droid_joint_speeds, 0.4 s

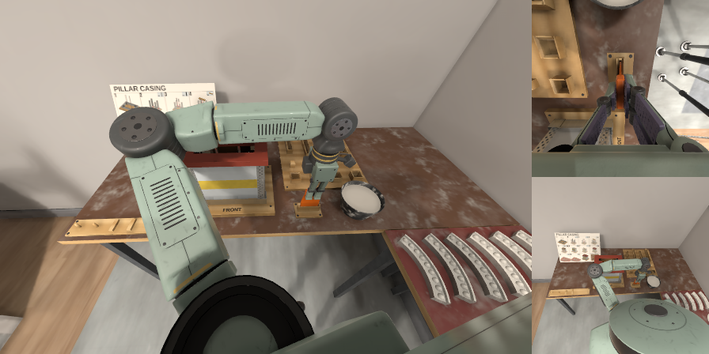R joints -22 107 80 122 70 89 4, 518 -264 91, 0 0 -100, -97 26 0, 10. Torso joints 612. Base. Head -17 47. Camera 232 -24 529, 65 -20 -73, -30 -95 0

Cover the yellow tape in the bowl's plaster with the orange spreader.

[0.12, 0.20, -0.25, -0.26, -0.29, 0.21, 0.03, 0.94, 0.000, 0.000, 0.000, 0.000, 0.00, 0.00]
